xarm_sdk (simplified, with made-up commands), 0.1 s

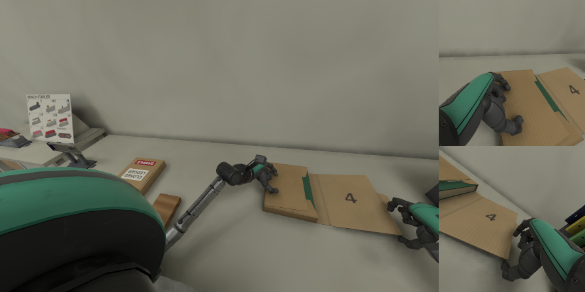R 580 -164 30, 26 18 -95, 86 39 31, 42, tips 15 8 118, 14 86 118, 6 43 75, -10 40 66, -21 39 60. L 520 155 45, 28 -67 -69, -93 -38 -1, 41, tips 16 -8 117, 15 -85 118, 6 -44 75, -10 -40 66, -22 -39 60. Base. Camera 132 57 495, 59 56 -59, 64 -77 -9
right.set_servo_cartesian([580.4, -164.0, 29.9, 161.6, -3.1, 115.4])
right.set_gripper_position(369)
right.move_thumb(14.8, 8.0, 117.7)
right.move_index(14.0, 85.8, 118.0)
right.move_middle(6.1, 43.5, 74.6)
right.move_ring(-9.5, 40.4, 66.1)
right.move_little(-21.5, 38.6, 59.7)
left.set_servo_cartesian([520.3, 154.5, 45.1, -179.3, -46.1, -68.4])
left.set_gripper_position(365)
left.move_thumb(15.7, -8.3, 117.4)
left.move_index(14.9, -85.4, 118.0)
left.move_middle(6.2, -43.7, 74.7)
left.move_ring(-9.6, -40.3, 65.6)
left.move_little(-21.5, -39.1, 60.0)
base.move(0.0, 0.0, 0.0)

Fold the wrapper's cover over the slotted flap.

right.set_servo_cartesian([575.9, -151.5, 32.6, 152.5, -5.6, 112.6])
right.set_gripper_position(372)
right.move_thumb(14.5, 8.3, 117.5)
right.move_index(17.2, 85.9, 118.9)
right.move_middle(6.1, 43.5, 74.8)
right.move_little(-21.0, 39.1, 59.9)
left.set_servo_cartesian([520.7, 153.2, 38.2, -179.3, -45.7, -68.4])
left.set_gripper_position(371)
left.move_thumb(11.4, -7.4, 118.1)
left.move_index(14.6, -85.5, 118.2)
left.move_middle(6.2, -43.7, 75.0)
left.move_little(-21.4, -39.2, 60.1)
